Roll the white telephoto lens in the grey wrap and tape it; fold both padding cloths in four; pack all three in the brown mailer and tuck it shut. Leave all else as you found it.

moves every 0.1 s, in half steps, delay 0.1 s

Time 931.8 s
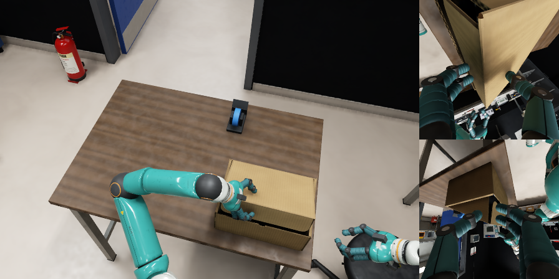C554 R598741339441567546439500421024t500479646i512520647m488519646e653749258 L532746370558579520525459588060t500538646i512458647m488464647e433734376

L500516500495500502500
L499516502495500502500i500505500
L501514503495500502500i500506500
L501510503495500502500
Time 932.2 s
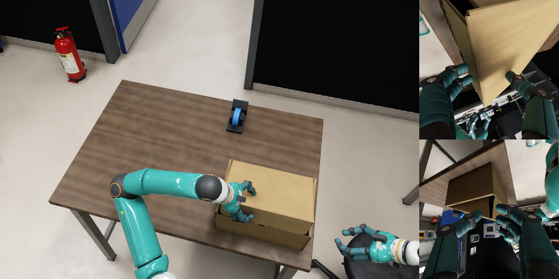C554 R598741339441567546439500421024t500479646i512520647m488519646e653749258 L532749370557580519525461589061t500538646i512457647m488463647e433735376

L501508503495500502500t500499500i500507500
L501508503
L500506500496500503500
Lt500499499i500507499
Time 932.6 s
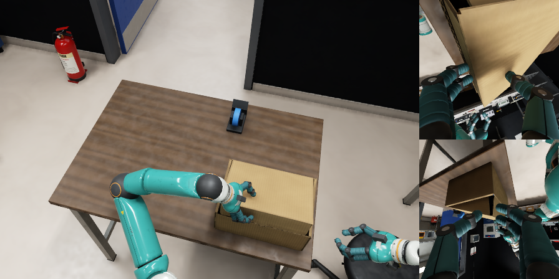C554 R598741339441567546439500421024t500479646i512520647m488519646e653749258 L532750370557581516526464590060t500538646i512458647m488463647e433736376

L501504503
Lt500498500
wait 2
L500502500497500501500
L501500498495500502500t500498500
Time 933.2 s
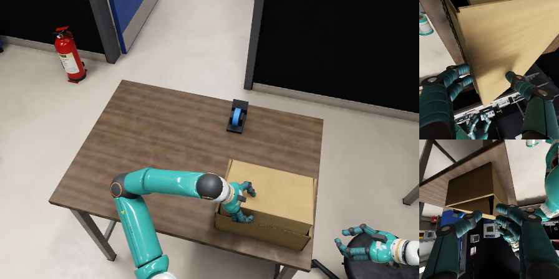C554 R598741339441567546439500421024t500479646i512520647m488519646e653749258 L532750370556581516526465590060t500538645i512459647m488463647e433736377

L499498497492500503500i500506500
L498498495490500502500t500497500
L497496492489500503500i500504500
L497496489487500504500i500502500
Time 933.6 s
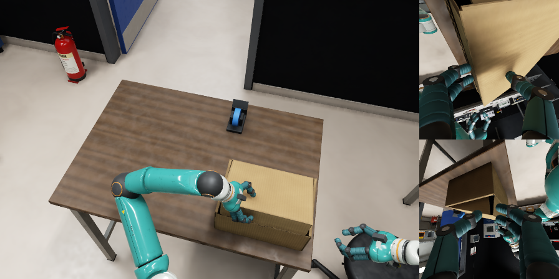C554 R598741339441567546439500421024t500479646i512520647m488519646e653749258 L532750369555582512526469592059t500539645i512462647m488464647e434736377

L497496487484500505500t500496500i500500501
L497498487482500504500i500498500e504496500
L496500487482502504500i500499500
L496502487482502504500
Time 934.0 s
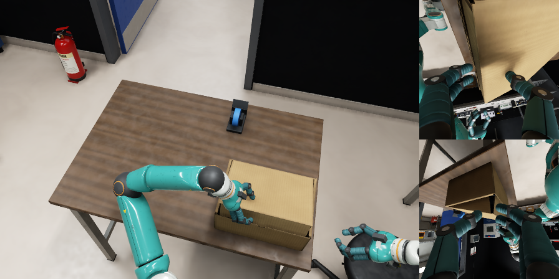C554 R598741339441567546439500421024t500479646i512520647m488519646e653749258 L531749366553585503527481594058t500538646i512463647m488464647e435735377

L497506487483500507500
L497508487483500507500
L497510487484500505500
L497512489485500503500
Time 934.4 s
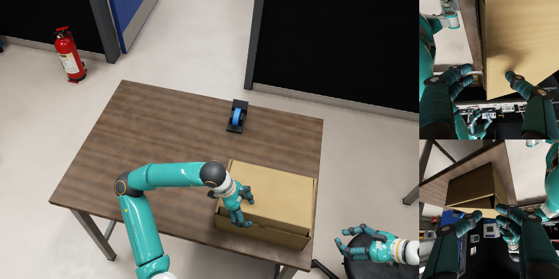C554 R598741339441567546439500421024t500479646i512520647m488519646e653749258 L530750363549587491528494596057t500538646i512462647m488464647e436736378

L497516489487500503500t500497499
L498518490489500503500
L497516492492500503500
L498514495495500502500
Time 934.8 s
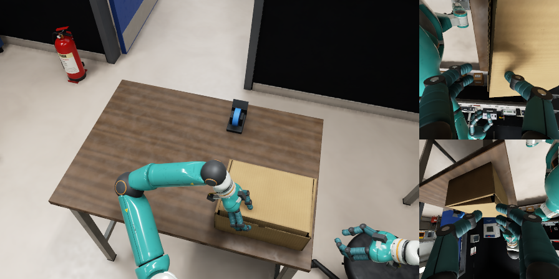C554 R598741339441567546439500421024t500479646i512520647m488519646e653749258 L529753361547587483528503596056t500536645i512462647m488464647e436738379

Lt500499500
hold
Lt500500501
hold
Lt500501501
hold
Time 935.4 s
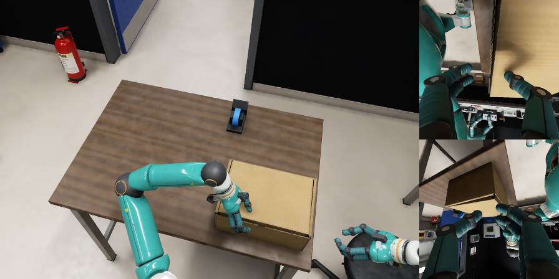C554 R598741339441567546439500421024t500479646i512520647m488519646e653749258 L529754360547586482528506596056t500536646i512462647m488464647e436738379

hold
L500504500t500502500
L500506500
L502506501t500502500
L502506501t500502500
L500508500
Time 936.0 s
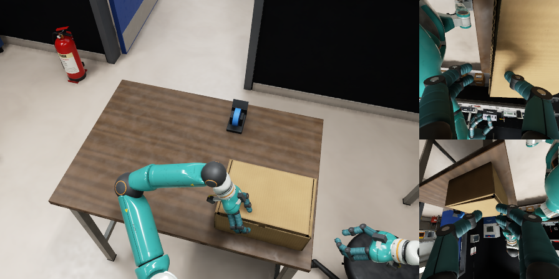C554 R598741339441567546439500421024t500479646i512520647m488519646e653749258 L529755360547586482528505596056t500536646i512462647m488464647e436739379

L500508500t500502500
L500506500t500502500
L500506500t500502500
L500508500t500502500
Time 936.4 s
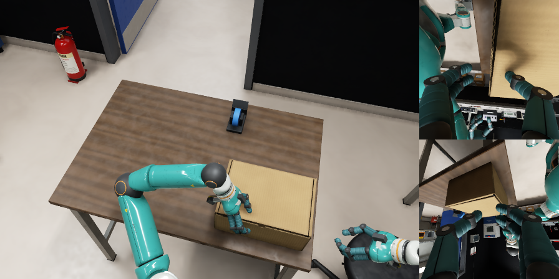C554 R598741339441567546439500421024t500479646i512520647m488519646e653749258 L529756360547586481528506596057t500537645i512462647m488464647e435739379

L501508503
L501506503
L500506500
L500506500
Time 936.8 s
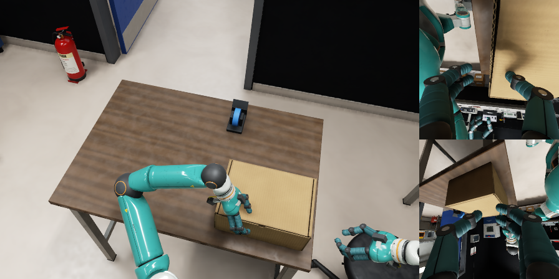C554 R598741339441567546439500421024t500479646i512520647m488519646e653749258 L529758360547586481528506596058t500538645i512462647m488464647e435740379

L500506500
L500506500
hold
hold
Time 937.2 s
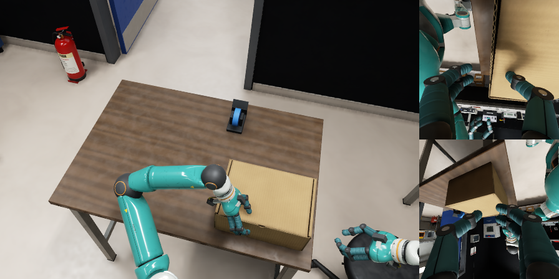C554 R598741339441567546439500421024t500479646i512520647m488519646e653749258 L529759360547586482528505596058t500538645i512462647m488464647e435740379

hold
L500496500
L499490502
L497482501m500499500
L497474501
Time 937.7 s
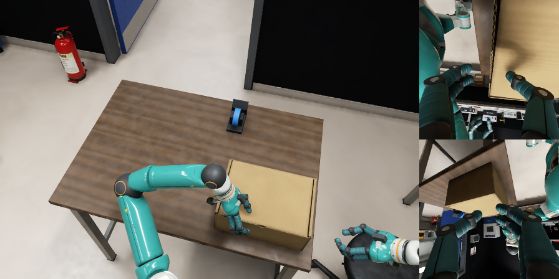C554 R598741339441567546439500421024t500479646i512520647m488519646e653749258 L529757360547587481528506596059t500539645i512462647m488464647e435740379

L496468500
L491466500
L485466499
L481466497
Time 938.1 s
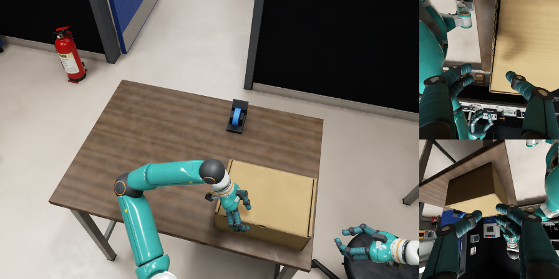C554 R598741339441567546439500421024t500479646i512520647m488519646e653749258 L527751360547586481528506596059t500539645i512462647m488463647e436738378

L481470497
L483476498
L486482497
L490488497
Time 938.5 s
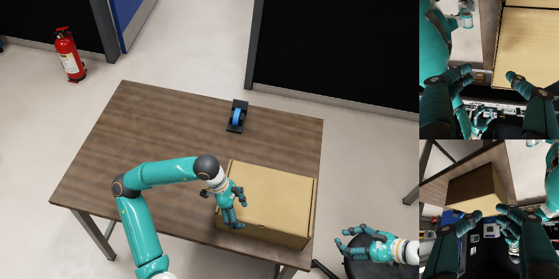C554 R598741339441567546439500421024t500479646i512520647m488519646e653749258 L523745360547586481528506596059t500539645i512462647m488463647e434736377

hold
hold
hold
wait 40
R501498498t500498500i500502500m500502500 L495498502i500499500m500499500
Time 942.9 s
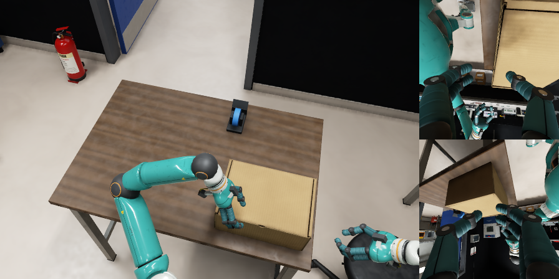C554 R598741339441567546439500421024t500479646i512520647m488519646e653749258 L523744359547586481528506596059t500539645i512462647m488463647e434735376

R503498499t500496500i500504500m500505500 L489496503t500503500i500497500m500496500
R505494498500498500500t500496500i500504500 L484494505500498500500
R505492498t500497500i500503500 L478494507501498498500t500504500i500496500m500496500
R506492496498498499500t500494500i500506500m500506500 L473492509501498498500t500504500i500496500m500496500
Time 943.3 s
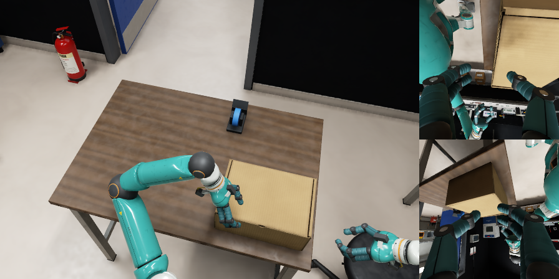C554 R599740339441567545439500420031t500475646i512523647m488523646e653749258 L520743360547586482527506596064t500541645i512460647m488460647e432735376

R508490497t500496500i500504500m500504500 L470490509501498498500t500504500i500496500m500496500e470500484
R511486497t500490500i500510500m500510500 L465486511499498497500t500506500i500494500m500494500
R512486495499498497500t500497500i500503500m500503500 L460484513499498497500t500504500i500496500m500496500
R511486497t500490500i500510500m500510500 L459486515501496498500t500507500i500492500m500492500
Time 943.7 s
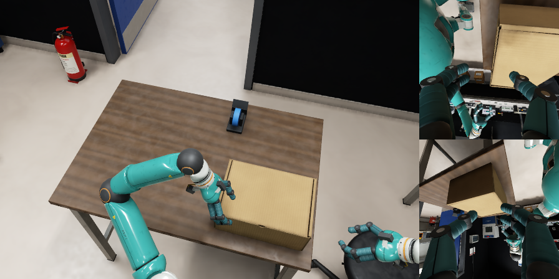C554 R601738338441568544440500420044t500469646i512530647m488530646e653748259 L513740362549585482526505596074t500546646i512455647m488455647e426736373

R511486497498498499500t500497500i500503500m500503500 L457486514501496498500t500504500i500496500m500496500
R512486495t500489500i500511500m500511500 L457484514502498496500t500509500i500491500m500491500
R512484495500498500500t500497500i500503500m500503500 L457484514502498496500t500503500i500497500m500497500
R511484497501496498500t500490500i500511500m500511500 L459486515t500509500i500491500m500491500
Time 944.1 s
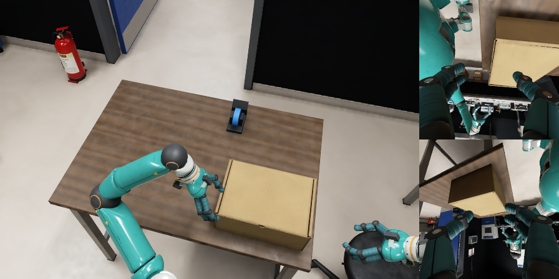C554 R604735337441568543441499419059t500461646i512537647m488537647e653747261 L504737366552584485524503597088t500553646i512448647m488448647e419737369

R511486497t500497500i500504500m500504500 L459486515501496498500t500502500i500498500m500498500
R513486496498498499500t500489500i500511500m500511500 L459484515t500510500i500490500m500490500
R512484495498498499500t500496500i500504500m500504500 L458484512501498498500t500502500i500498500m500498500
R511484497499498497500t500489500i500511500m500511500 L459486515501498498500t500510499i500490499m500490499
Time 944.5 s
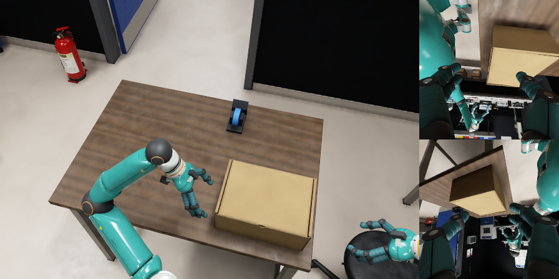C554 R606731336441569541443500418076t500453646i512546647m488546647e653746263 L495734369553584486522502598102t500560646i512441647m488441647e413738364

R511486497499498497500t500496500i500504500m500504500 L459486515501496498500t500502499i500498499m500498499
R512488495t500489500i500511500m500511500 L462486512501496498500t500510500i500489500m500490500
R509488496t500497500i500503500m500503500 L468488510501498498500t500502500i500498500m500498500
R508490497498498499500t500490499i500510499m500510499 L473490509501498498500t500507501i500491500m500491500
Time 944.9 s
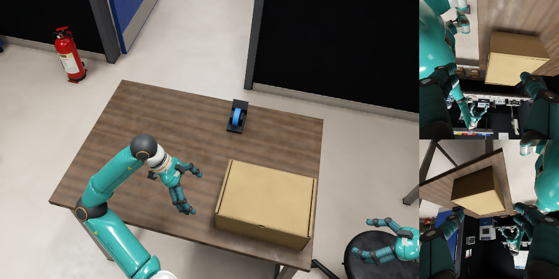C554 R608729335441570540444500417089t500446646i512552647m488552647e653745265 L487731371555583488520501598113t500566645i512435647m488436647e409739361

R507492499t500496500i500502499m500502500 L478492507t500502500i500499500m500498500
R505494498t500490499i500510499m500510499 L484494505t500506500i500494500m500494500
R503496499t500488500i500513500m500512500 L487496504501500498500i500497500m500497500
Rm500512500
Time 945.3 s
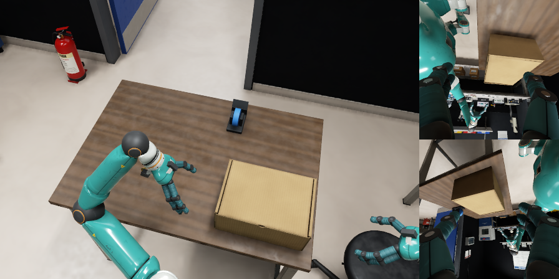C554 R610727334441571539445500417109t500436646i512562647m488562647e654744267 L482729373556582489519501598126t500573646i512428647m488427647e407739359

Rt500494501i500509500m500510500
Rt500496500
Rm500502500
hold
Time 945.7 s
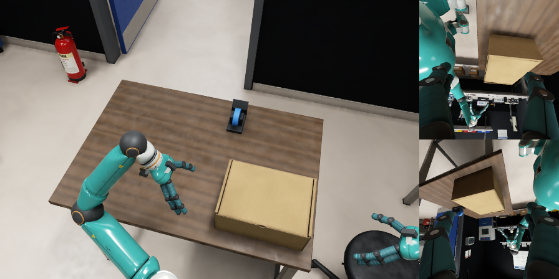C554 R610727334441571539444500417126t500426646i512574647m488574646e654744267 L481729373556582489519500598126t500575646i512426647m488426647e407740358

hold
hold
hold
hold
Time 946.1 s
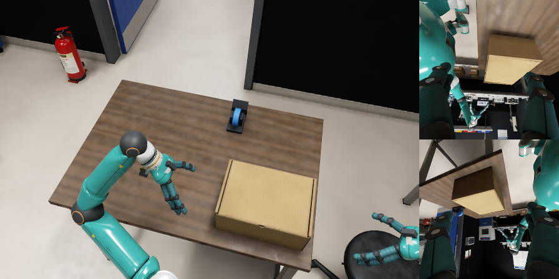C554 R610727334441571539444500417126t500425646i512574647m488574646e654744267 L481729373556582489519500598126t500575646i512426647m488426647e407740358

hold
hold
hold
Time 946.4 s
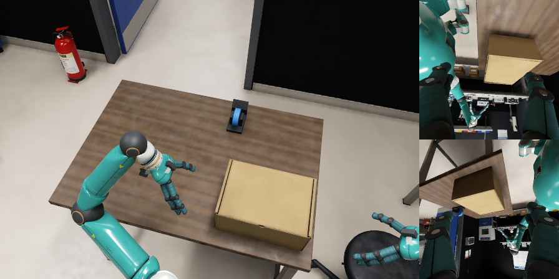C554 R610727334441571539444500417126t500425646i512574647m488574646e654744267 L481729373556582489519500598126t500575646i512426647m488426647e407740358

hold
hold
hold
hold
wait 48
done
